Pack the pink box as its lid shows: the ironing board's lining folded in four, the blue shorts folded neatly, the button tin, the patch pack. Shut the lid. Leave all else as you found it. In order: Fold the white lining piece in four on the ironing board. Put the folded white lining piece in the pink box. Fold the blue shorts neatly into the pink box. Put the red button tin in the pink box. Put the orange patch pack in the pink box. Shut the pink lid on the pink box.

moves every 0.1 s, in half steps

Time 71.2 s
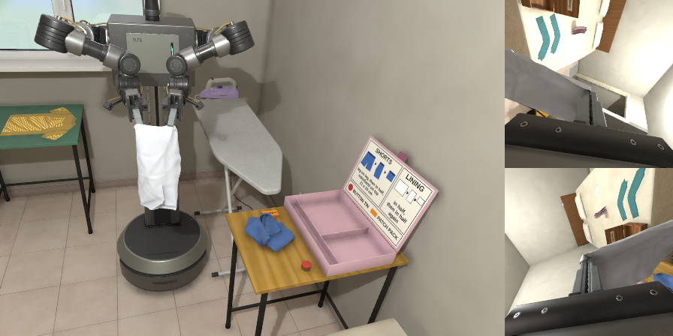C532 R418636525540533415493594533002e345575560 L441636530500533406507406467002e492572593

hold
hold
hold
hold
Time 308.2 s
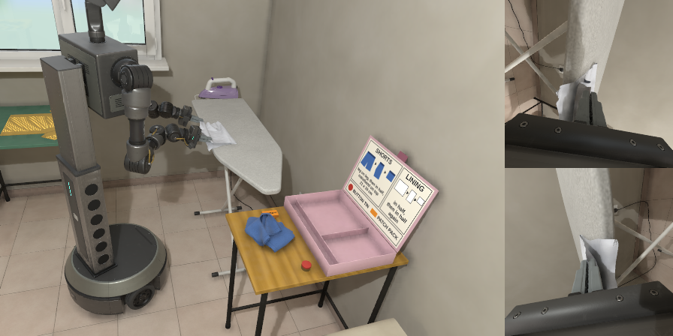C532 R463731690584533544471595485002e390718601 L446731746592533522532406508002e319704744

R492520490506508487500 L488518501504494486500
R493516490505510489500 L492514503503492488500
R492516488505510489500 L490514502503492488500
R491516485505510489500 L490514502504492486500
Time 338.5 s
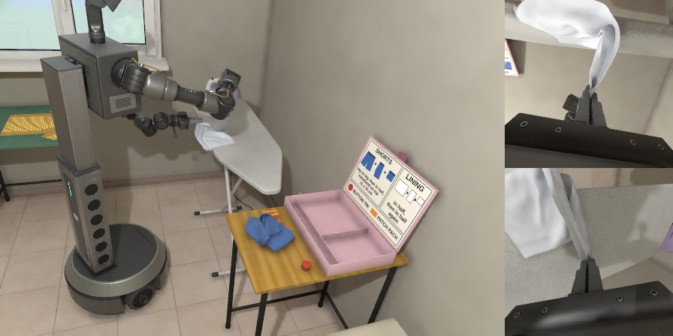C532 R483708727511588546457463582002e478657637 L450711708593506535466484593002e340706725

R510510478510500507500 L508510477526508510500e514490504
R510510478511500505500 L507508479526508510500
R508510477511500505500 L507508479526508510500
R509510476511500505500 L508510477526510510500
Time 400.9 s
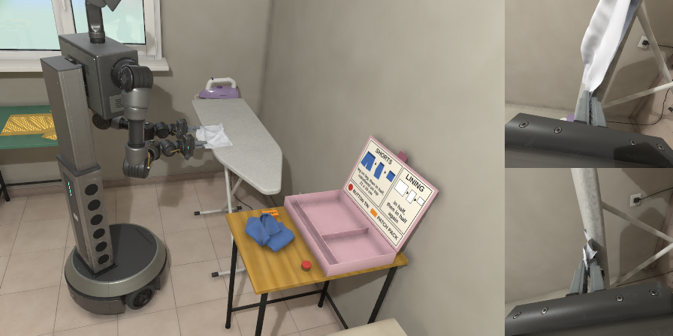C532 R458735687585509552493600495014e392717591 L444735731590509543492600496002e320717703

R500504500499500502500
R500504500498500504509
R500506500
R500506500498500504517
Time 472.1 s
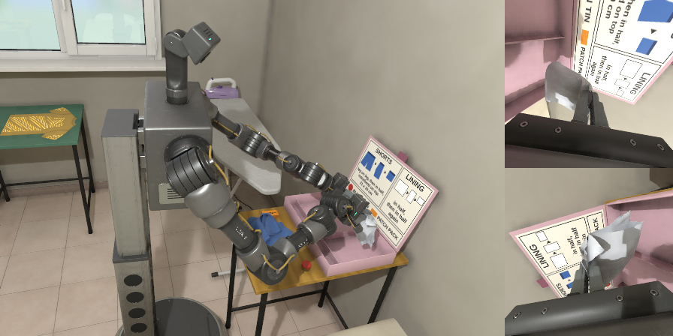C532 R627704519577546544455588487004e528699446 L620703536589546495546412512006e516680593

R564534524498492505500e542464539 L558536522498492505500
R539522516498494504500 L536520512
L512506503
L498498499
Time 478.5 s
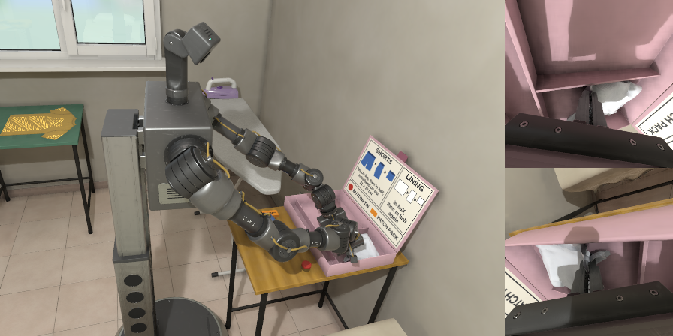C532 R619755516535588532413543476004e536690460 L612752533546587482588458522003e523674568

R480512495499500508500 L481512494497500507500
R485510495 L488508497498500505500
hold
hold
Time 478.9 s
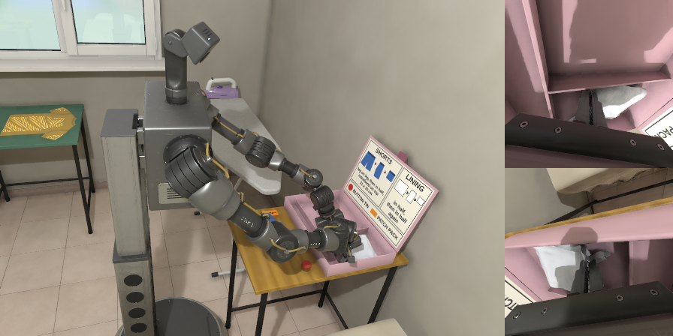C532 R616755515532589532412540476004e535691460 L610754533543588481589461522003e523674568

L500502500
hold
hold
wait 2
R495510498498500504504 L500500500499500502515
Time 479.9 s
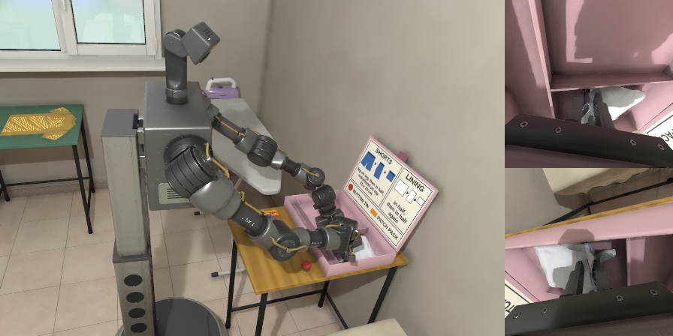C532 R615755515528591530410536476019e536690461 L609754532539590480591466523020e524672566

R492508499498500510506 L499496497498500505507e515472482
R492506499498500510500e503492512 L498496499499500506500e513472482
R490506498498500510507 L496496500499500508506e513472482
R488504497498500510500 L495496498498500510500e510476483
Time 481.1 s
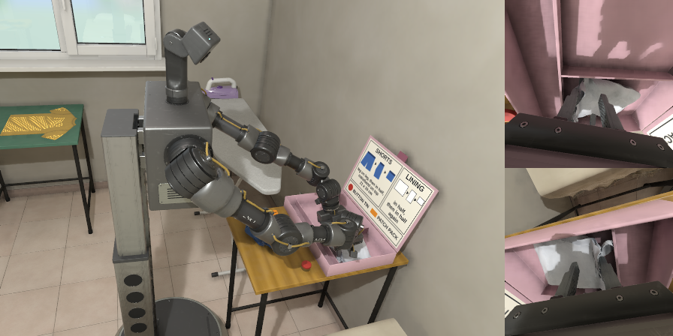C532 R612750514516595527406523475037e538687464 L606748531528593477594477524038e527667565

R498480499 L497480501e495512515
R502472501502500496500 L502470501502500496500
R506462501501500492500 L505462502501500492500
R507456503502500490500 L504458502502502490500
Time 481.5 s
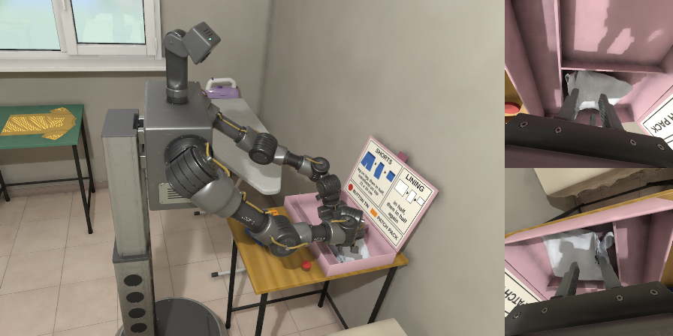C532 R612744514520594528407527475037e537688464 L607741532531592478594474523038e525671569

R507456503502500490500 L505456502502500490500
R507458503502498490500 L506456501502500490500
R509458500502500490500 L506460507503502488500
R514456498500502487500 L497464525509506484500
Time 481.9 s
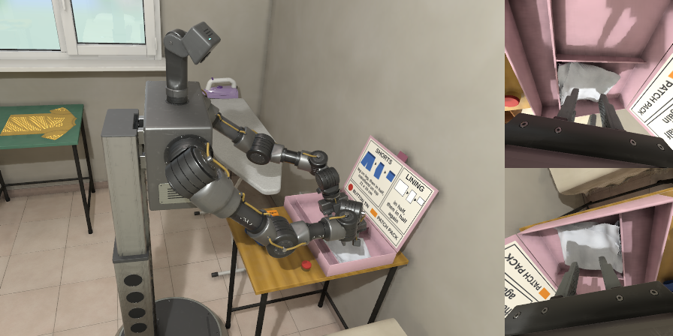C532 R614735514527592529409535476037e535690464 L608732533539590480591465521038e523674574

R518458495497502483500 L487470547515510481500
R519458493495502482500 L482472560519512478500
R519462493495504482500 L481472557519514478500
R512476497 L489482534513508486500
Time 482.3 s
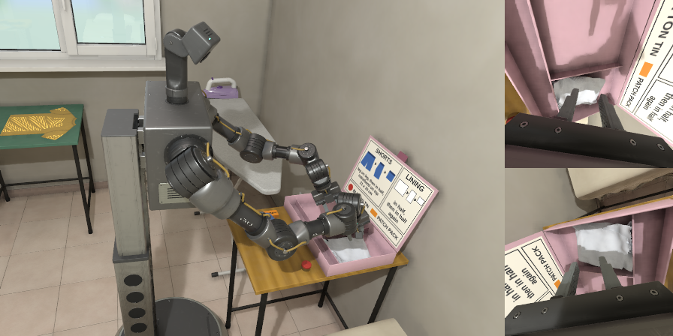C532 R618726513539589525414545476037e535691462 L604726544551585488586449508038e516681587

R503492497500500496500
L501500498500500500500
hold
L500500500
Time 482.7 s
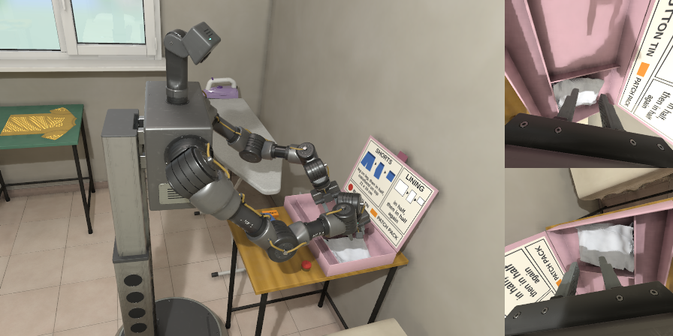C532 R618726512540588526414546476037e535691461 L604726544552585489586449508038e515682589

R499500502
R482496505498500499507 L481496507499498502507
R449490512497500501500 L448490518501492503500
R433486516497500501514 L433486527501488503514
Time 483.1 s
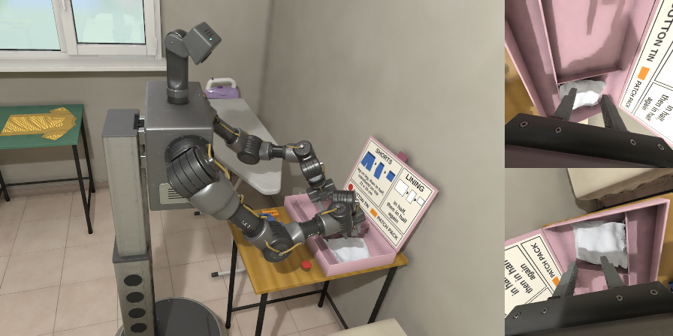C532 R612725514539589525414545476050e532693463 L598725547551585491586450511051e513684590

R444486516 L443488525501490503500
R459490512 L460492519501492503500
R470496508 L470496513501492503500
R471496506499498502500 L475490506500494500500e505488522
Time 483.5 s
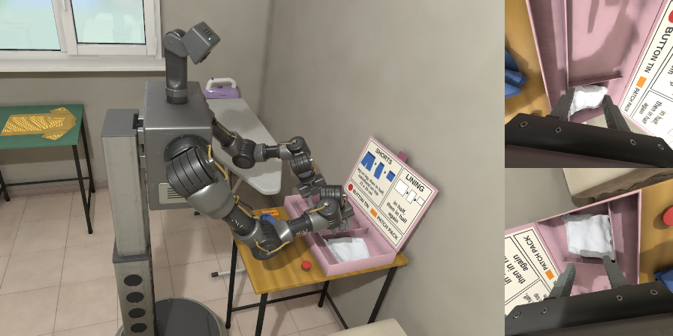C532 R603723517540589524414545475051e524698468 L589723550551586493585450516052e508690589

R473494505 L474494508500496500500e523456561
R481496507e476512513 L481500513501496503500e521460551
Re479512503
Re483510499
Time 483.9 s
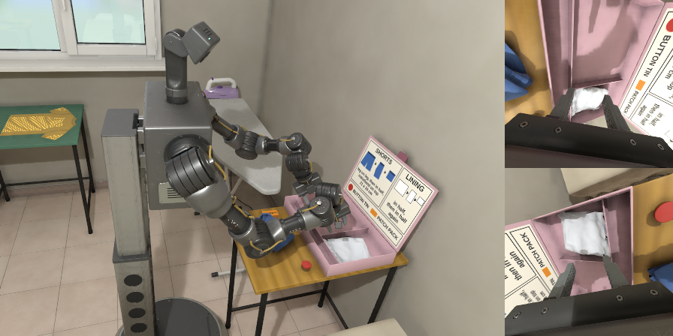C532 R600722518539589524414544475051e519700472 L586722552551586495585451518052e511684597

Re486510498 L501500498
hold
Re488508497
hold
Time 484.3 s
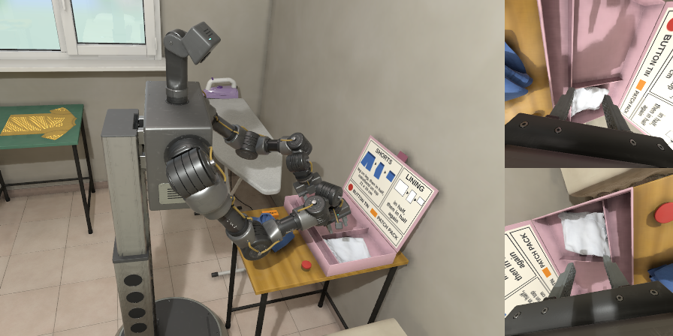C532 R600722517539589524414544475051e517702471 L586722552551586495585451517052e511683597

R490498502498500499507 L490496502500500500507e509478524
R473492505 L473492507500496500500e523440561
R456490511e470518498 L457490518501492503500e529416577
R447488515500500500510e467520496 L445490525500490504508e526412569
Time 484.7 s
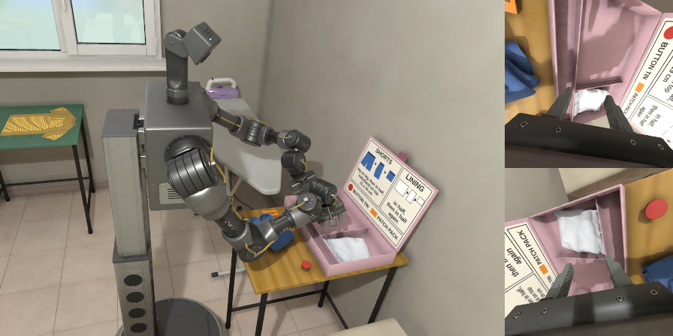C532 R594721519539589524414544474065e513704471 L580721554551586497585451520065e515673606

R434486519497498501500 L431486530500488504500e525404562
R423486520497498501506 L420486532500488504505e524396555
R415494518499500502500 L415494527499490506500e517410541
R413502518498500504505e464520482 L417502519500494511506e510434526
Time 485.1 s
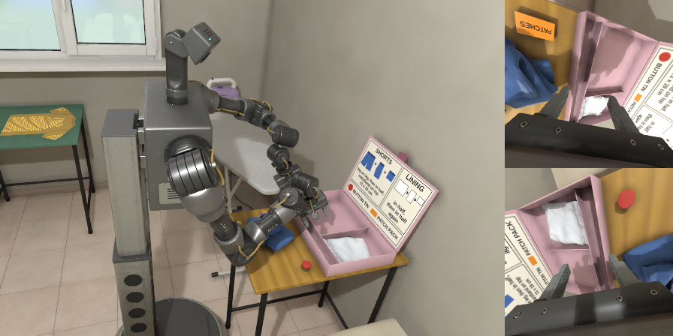C532 R578719523538590523414544473076e505708470 L564719560548587500584453527077e519654618

R414504520498500505500e469516481 L419506514500498511500e508450517
R415506518498500505506e469514486 L421506515500500511505e508456512
R415508518499500506500e468514488 L422506513500500509500e511454505
R415508518499500506505e470512489 L420506512500500509506e514452498
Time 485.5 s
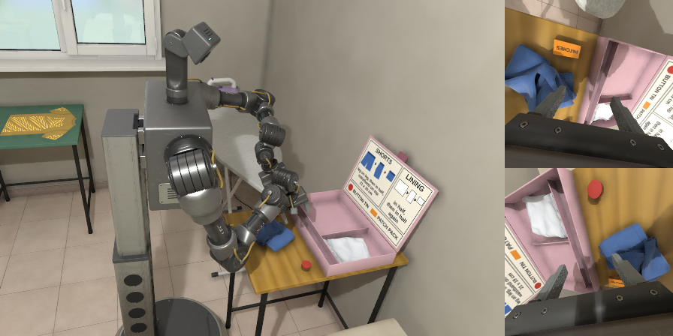C532 R559720528535591522413540473087e499711466 L547720563543590501587458527088e521644620

R415508518498500505500 L421506510500498509500e518452490
R420506516498500505500 L425506510500498509500e518456484
R449504510 L453502507e513472491
Le505488494
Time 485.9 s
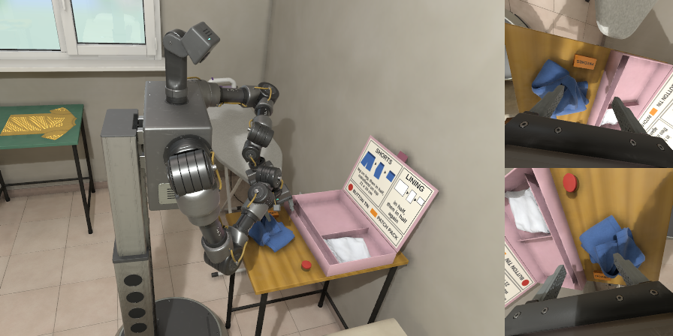C532 R546721530533592521412538472087e495713464 L535721565540592501588462528088e524636618

hold
L500502500
R498502499501498498495
R484516491504496486500
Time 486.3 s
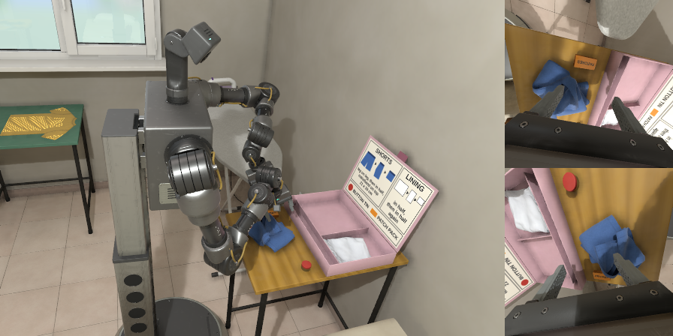C532 R546721530534592522412539472085e494713464 L535721565539592501588462528088e524636618

R471534482507492475489
R462542476509490471500
R462540478511488472495
R464538482510488474500
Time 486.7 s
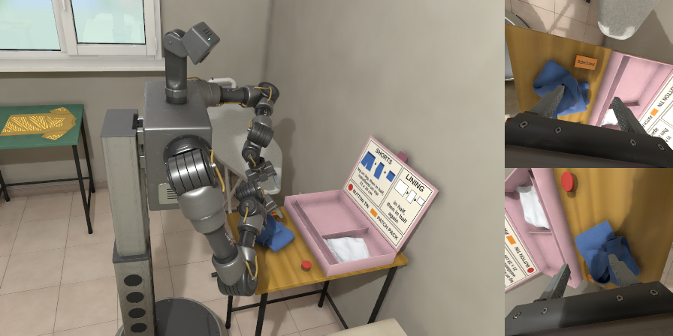C532 R538729526551581530425559469071e507711440 L535721565539592501588462528088e524636618

R466536482510490478500
R468538483506492481494e645400513
R467538481505492480500e611408559
R465538480505492478495e577424588
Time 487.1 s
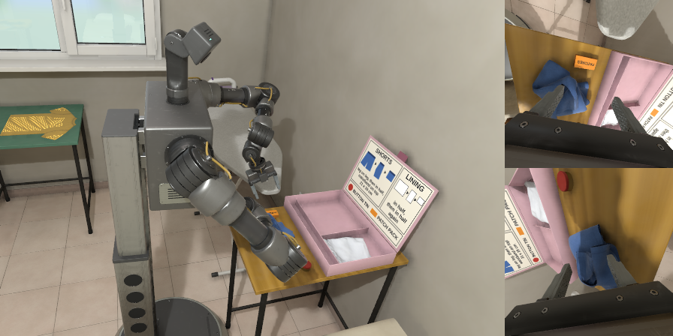C532 R531737522562569537438572469061e539690441 L535721565539592501588462528088e524636618

R467540476506490476500e541448598
R467540476507490475500e509478592
R476526485506494481500
R490510493501498492500
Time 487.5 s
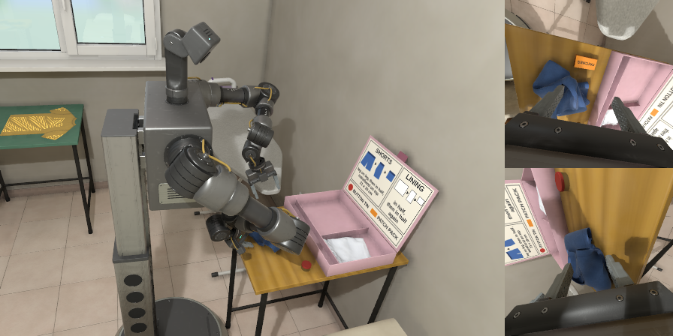C532 R525743519569557544452582470060e543683459 L535721565539592501588462528088e524636618

hold
hold
hold
hold
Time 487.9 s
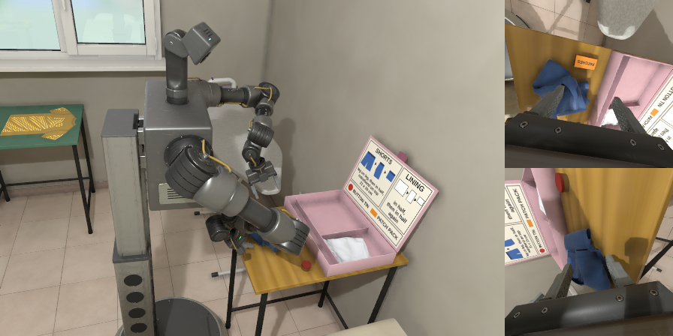C532 R525743518569557544451582469060e543683459 L535721565539592501588462528088e524636618

hold
R498500499
R498500499
hold
hold
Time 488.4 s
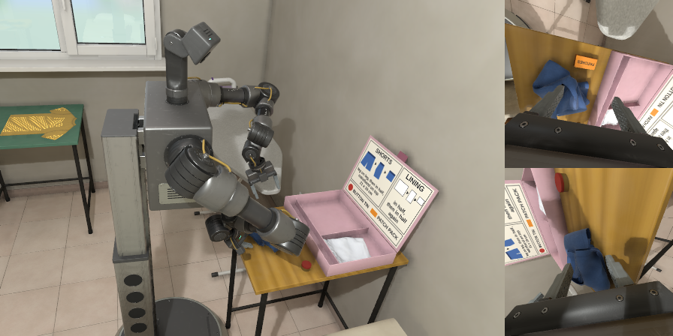C532 R525743518569558544451582469060e543683459 L535721565539592501588462528088e524636618

R512502483
R524506467
R529508460
R529508460
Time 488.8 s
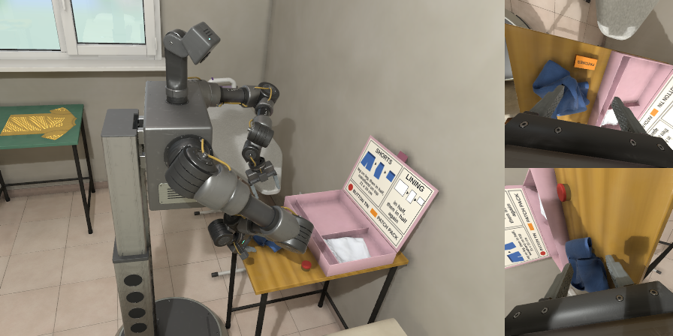C532 R529744513569557544452582469060e546679458 L535721565539592501588462528088e524636618

R529506460
R528506462e516478494
R520504476e508490493
hold
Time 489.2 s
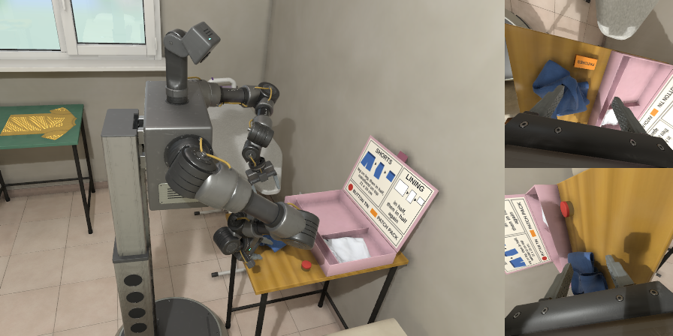C532 R534746506569557544452582469060e549675457 L535721565539592501588462528088e524636618

hold
hold
R500490513493502510500
R501480527486504522497
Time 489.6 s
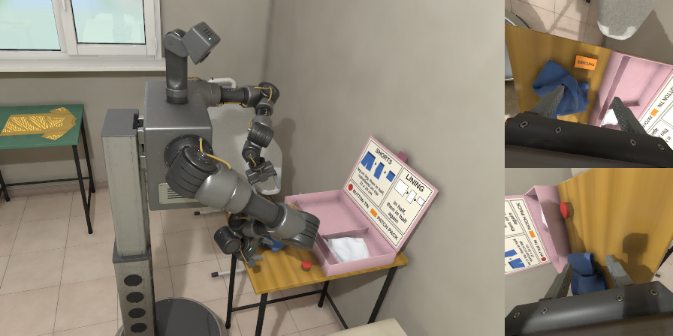C532 R534745507568560542449580468060e550675455 L535721565539592501588462528088e524636618

R502474529487504525500
R498476528490502522500
R497474531491500520500
R498476530492500518500e383608405
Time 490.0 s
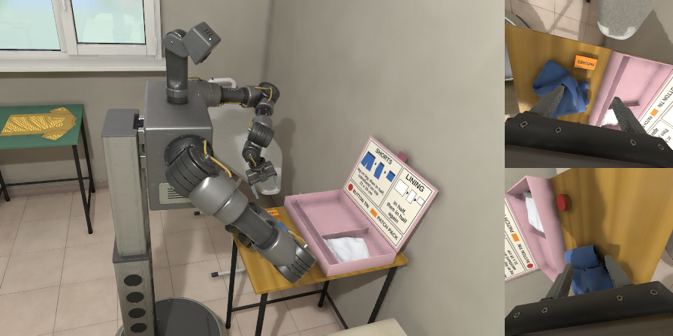C532 R535740513557575534435566462057e539688432 L535721565539592501588462528088e524636618

R503474523493500515500e365604443
R506474520494500513497e353598486
R508472521491502516500e335594539
R509472524486504520500e344574592
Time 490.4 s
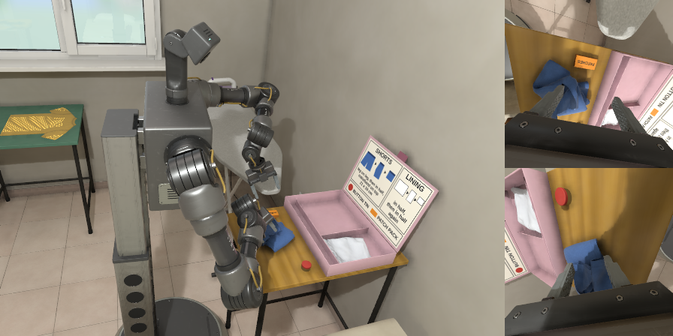C532 R536736517547584528428555458054e504711429 L535721565539592501588462528088e524636618

R502490525484504526500
R499512526483504527495
R498526528483506527500
R499528526483506527500
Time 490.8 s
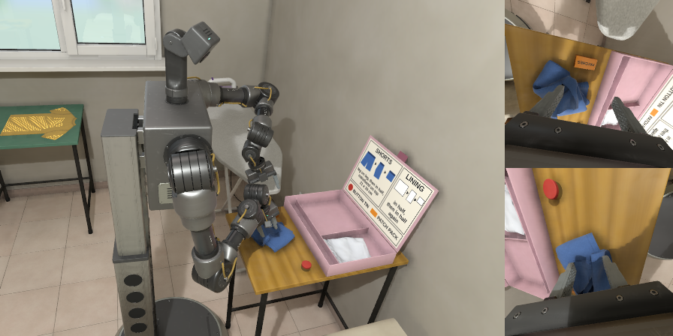C532 R536737523530594516417534456049e487717451 L535721565539592501588462528088e524636618

R498518519489504519500
hold
R497500501499500502500
hold
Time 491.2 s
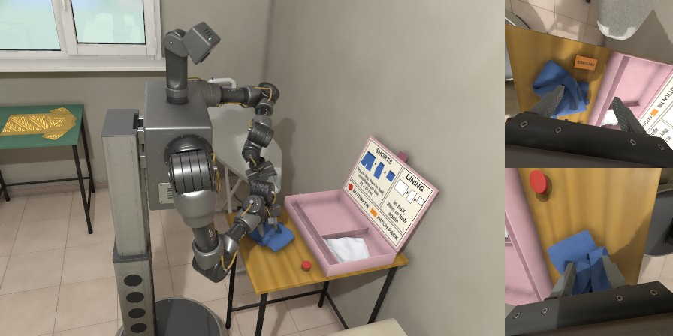C532 R536739525521597511414524455049e486716459 L535721565539592501588462528088e524636618

hold
R495516498
R489530495
R490534493
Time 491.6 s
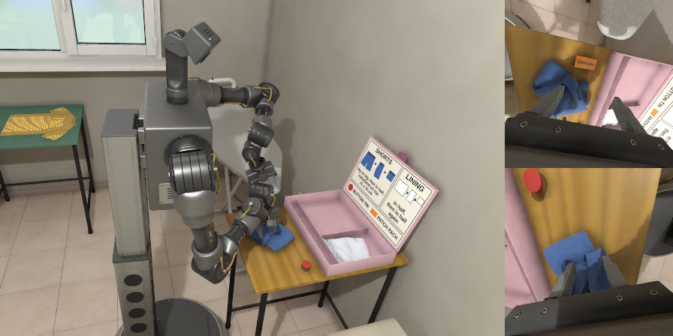C532 R535743525521597511414524455049e485716457 L535721565539592501588462528088e524636618

R495532496
R498532499
R498530499
R500518500
